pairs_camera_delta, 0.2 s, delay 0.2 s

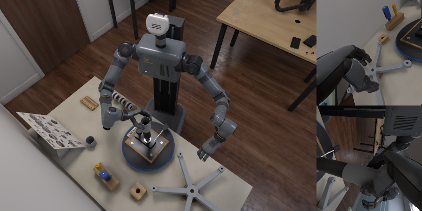R -76 107 1302, 69 67 25, 53 -72 45, 50, tips 17 13 123, 27 80 124, 6 79 125, -15 75 121. L 269 260 1247, 1 53 85, 76 -56 34, 62, tips 17 -8 123, 27 -86 124, 6 -86 125, -16 -86 121. Base. Camera 1516, -1 -54 -84

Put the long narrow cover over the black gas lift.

R: position x=+0 y=+35 z=+57 rotation rx=+0.0 ry=-0.1 rz=+0.0 grip=-15 thumb thumb_x=+1 thumb_y=+14 thumb_z=-1 index index_x=-1 index_y=-8 index_z=-1 middle middle_x=+0 middle_y=-4 middle_z=-1 ring ring_x=+0 ring_y=-1 ring_z=+0 | L: position x=+0 y=+0 z=+0 thumb thumb_x=+0 thumb_y=+0 thumb_z=+0 index index_x=+0 index_y=+0 index_z=+0 middle middle_x=+0 middle_y=-1 middle_z=+0 ring ring_x=+0 ring_y=+0 ring_z=+0 | base forward=+0 left=+0 turn_left=+0.0
